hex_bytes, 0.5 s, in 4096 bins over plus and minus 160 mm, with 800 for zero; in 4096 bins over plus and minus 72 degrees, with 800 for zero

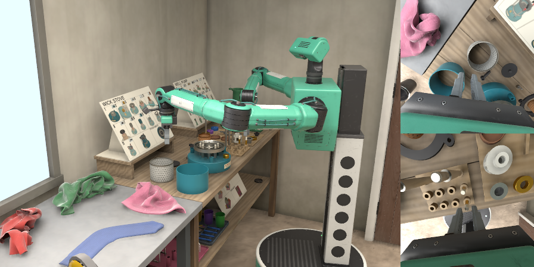R 256 696 2224, 0 100 0, 45 0 89, 21. L -147 588 1770, -1 100 0, -9 0 100, 17. Base. Camera 1570, 0 30 95, 100 0 0

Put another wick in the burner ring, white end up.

7FB7F88E57FC7F9800D03800800800800800800D94800800800
